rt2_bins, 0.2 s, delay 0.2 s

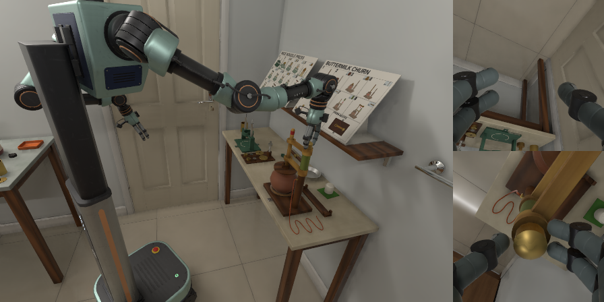R 580 -529 357, -2 1 -100, 99 13 -2, 34, tips 0 -26 145, 12 25 147, -12 25 147. L 242 248 229, 37 -4 -93, 9 100 -1, 54, tips 0 36 146, 12 -35 146, -12 -35 147. Base. Camera -237 -863 758, 63 61 -48, 71 -71 3

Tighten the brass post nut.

0 128 127 128 128 128 207 186 128 128 128 128 128 128 128 128 128 128 128 128 128 128 128 146 128 128 128 128 128 128 128 128 128 128 128 128
